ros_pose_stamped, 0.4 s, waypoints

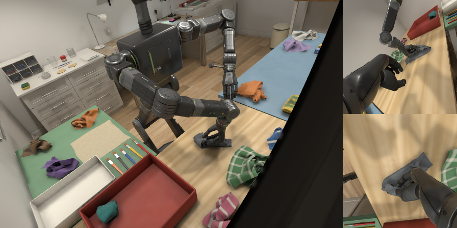R 364 -48 842, -63 -60 -50, 36 34 -87, 0, tips 16 41 123, 22 57 126, 4 55 125, -13 51 122, -27 52 109. L 322 196 933, 20 -28 -94, -54 77 -34, 23, tips 15 -28 125, 21 -66 125, 4 -66 125, -13 -67 121, -28 -69 109. Base. Camera 843 -561 1619, -63 44 -64, 68 72 -17
right_pose: {position: {x: 0.3640, y: -0.0481, z: 0.8418}, orientation: {x: -0.342, y: -0.795, z: 0.462, w: 0.196}}
right_gripper: {position: 0.0004}
right_thumb: {thumb_x: 0.0161, thumb_y: 0.0410, thumb_z: 0.1234}
right_index: {index_x: 0.0222, index_y: 0.0573, index_z: 0.1256}
right_middle: {middle_x: 0.0038, middle_y: 0.0555, middle_z: 0.1250}
right_ring: {ring_x: -0.0128, ring_y: 0.0505, ring_z: 0.1216}
right_little: {little_x: -0.0274, little_y: 0.0520, little_z: 0.1094}
left_pose: {position: {x: 0.3220, y: 0.1963, z: 0.9325}, orientation: {x: -0.295, y: 0.939, z: -0.167, w: 0.053}}
left_gripper: {position: 0.0235}
left_thumb: {thumb_x: 0.0150, thumb_y: -0.0278, thumb_z: 0.1248}
left_index: {index_x: 0.0211, index_y: -0.0662, index_z: 0.1251}
left_middle: {middle_x: 0.0041, middle_y: -0.0662, middle_z: 0.1251}
left_ring: {ring_x: -0.0127, ring_y: -0.0667, ring_z: 0.1213}
left_little: {little_x: -0.0276, little_y: -0.0692, little_z: 0.1093}
base: {forward: 0.0000, left: 0.0000, turn_left: 0.000}

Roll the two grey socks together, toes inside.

right_pose: {position: {x: 0.3655, y: -0.0471, z: 0.8399}, orientation: {x: -0.352, y: -0.791, z: 0.458, w: 0.199}}
right_gripper: {position: 0.0000}
right_thumb: {thumb_x: 0.0171, thumb_y: 0.0575, thumb_z: 0.1164}
right_index: {index_x: 0.0201, index_y: 0.0458, index_z: 0.1215}
right_middle: {middle_x: 0.0044, middle_y: 0.0514, middle_z: 0.1230}
right_ring: {ring_x: -0.0128, ring_y: 0.0509, ring_z: 0.1217}
right_little: {little_x: -0.0273, little_y: 0.0520, little_z: 0.1094}
left_pose: {position: {x: 0.3218, y: 0.1965, z: 0.9324}, orientation: {x: -0.295, y: 0.939, z: -0.167, w: 0.053}}
left_gripper: {position: 0.0236}
left_thumb: {thumb_x: 0.0160, thumb_y: -0.0276, thumb_z: 0.1248}
left_index: {index_x: 0.0211, index_y: -0.0678, index_z: 0.1256}
left_middle: {middle_x: 0.0041, middle_y: -0.0663, middle_z: 0.1248}
left_ring: {ring_x: -0.0127, ring_y: -0.0671, ring_z: 0.1213}
left_little: {little_x: -0.0276, little_y: -0.0691, little_z: 0.1093}
base: {forward: -0.0001, left: 0.0000, turn_left: 0.000}
